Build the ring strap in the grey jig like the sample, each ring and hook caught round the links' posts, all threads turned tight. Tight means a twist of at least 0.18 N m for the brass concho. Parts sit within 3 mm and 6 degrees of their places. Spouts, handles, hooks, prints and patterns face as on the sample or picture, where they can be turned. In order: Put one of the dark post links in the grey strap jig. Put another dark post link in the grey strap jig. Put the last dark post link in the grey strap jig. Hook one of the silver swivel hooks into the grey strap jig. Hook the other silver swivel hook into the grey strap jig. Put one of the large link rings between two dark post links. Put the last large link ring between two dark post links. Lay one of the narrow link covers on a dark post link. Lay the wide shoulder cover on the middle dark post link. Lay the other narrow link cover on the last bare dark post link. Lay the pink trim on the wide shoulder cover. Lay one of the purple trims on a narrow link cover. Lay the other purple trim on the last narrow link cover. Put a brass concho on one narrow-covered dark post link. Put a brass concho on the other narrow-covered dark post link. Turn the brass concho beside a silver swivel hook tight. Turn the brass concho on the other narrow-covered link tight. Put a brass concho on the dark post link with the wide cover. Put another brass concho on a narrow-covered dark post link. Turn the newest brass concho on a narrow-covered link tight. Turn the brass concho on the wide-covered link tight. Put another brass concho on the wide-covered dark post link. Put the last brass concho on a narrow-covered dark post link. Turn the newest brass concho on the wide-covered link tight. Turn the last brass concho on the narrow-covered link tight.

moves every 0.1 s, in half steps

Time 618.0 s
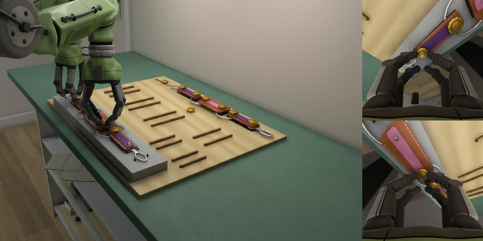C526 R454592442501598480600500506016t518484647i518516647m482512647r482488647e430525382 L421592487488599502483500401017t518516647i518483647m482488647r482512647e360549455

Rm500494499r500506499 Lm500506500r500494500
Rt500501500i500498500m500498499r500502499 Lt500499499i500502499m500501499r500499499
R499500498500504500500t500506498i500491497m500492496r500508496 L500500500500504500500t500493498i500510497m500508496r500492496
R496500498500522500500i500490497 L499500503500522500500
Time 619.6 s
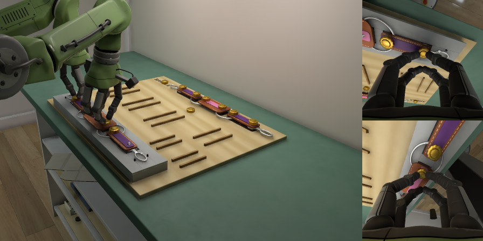C526 R450592448483598511447500415010t518487645i518513646m482505645r482495645e426538373 L428592489508599508429500570009t518513646i518487646m482495645r482505645e355547452

R507502510501616502500t500513494i500478489m500479488r500521488 L506502488499618498500t500486494i500521490m500521489r500480489
R510502508501618502500 L504502488502618499500t500485493i500522489m500522488r500479488
R513502505501618502500t500515493i500476488m500477487r500523487 L503502486502618499500t500484493i500524488m500523487r500477487
R514502503500618500500i500475487m500476486r500524486 L498502487500618500500t500484492i500525487m500524486r500476486
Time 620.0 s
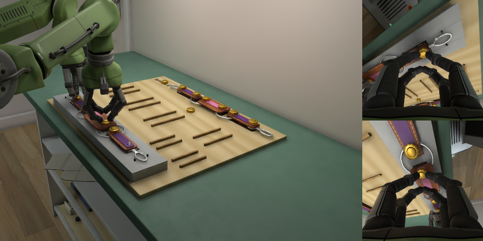C526 R453592449496598520402500482009t518487645i518513646m482505645r482495645e423541368 L429592486512599500504500600009t519513646i518487646m482495645r482505645e355546452

R513502501500616500500t501516492i500474486m500475485r500525485 L495502486499618498500t500483491i500526486m500525485r500475485
R513502498500618500500t501517491i500473485m500474484r500526484 L494502487499620498500t500482491i500527485m500526484r500474484
R513502494500614500500t501518491i500471484m500473483r500527483 L492502488500614500500t500481490i500528484m500527483r500473483
R510502493500590500500t501519490i500470483m500472482r500528482 L492502491500590500500t499480490i500530483m500528482r500472482
